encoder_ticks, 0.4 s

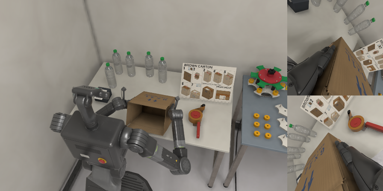R joints 5 41 -1 116 57 -68 100, 460 -236 972, 32 88 -35, 58 -48 -66, 30, tips 56 104 74, 27 144 96, 3 153 103, -18 145 97, -40 123 85. L joints 30 9 -48 110 13 -76 138, 464 -90 972, 33 -88 -35, -58 -48 66, 30, tips 56 -104 74, 26 -143 97, 4 -154 102, -18 -145 97, -40 -123 85. Torso joints 357. Base. Camera -554 -508 2228, 64 25 -73, 30 -95 -7
2110,2512,2033,3371,2698,1277,3191,30,56,104,74,27,144,96,3,153,103,-18,145,97,-40,123,85,2387,2153,1497,3301,2193,1180,3621,30,56,-104,74,26,-143,97,4,-154,102,-18,-145,97,-40,-123,85,357,0,0,2048

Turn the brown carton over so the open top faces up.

2332,2511,1926,3258,2770,1056,3290,30,57,104,74,27,144,97,5,153,101,-17,143,100,-41,126,79,2503,2087,1572,3179,2392,1024,3609,31,57,-103,75,26,-143,97,4,-154,102,-18,-145,97,-40,-123,85,357,0,0,2048
